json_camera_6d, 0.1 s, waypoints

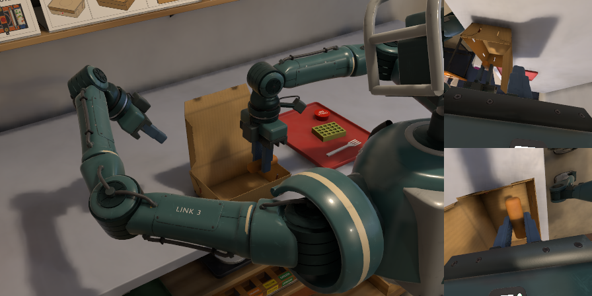R 90 34 1226, 0 84 54, 55 45 -70, 23. L -137 -25 1194, 60 47 65, -44 -48 76, 0. Base. Camera 789, 0 -84 -55
{"right": {"position": [0.090, 0.034, 1.226], "rotation": [0.832, -0.302, 0.466, 0.555, 0.451, -0.699], "gripper": 0.023}, "left": {"position": [-0.137, -0.025, 1.194], "rotation": [-0.669, 0.738, 0.084, -0.439, -0.483, 0.757], "gripper": 0.000}, "base": [0.000, 0.000, 0.000]}

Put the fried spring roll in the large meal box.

{"right": {"position": [0.086, 0.091, 1.267], "rotation": [0.831, -0.301, 0.468, 0.556, 0.451, -0.698], "gripper": 0.022}, "left": {"position": [-0.137, -0.025, 1.194], "rotation": [-0.666, 0.741, 0.085, -0.441, -0.483, 0.756], "gripper": 0.000}, "base": [0.001, 0.000, 0.000]}
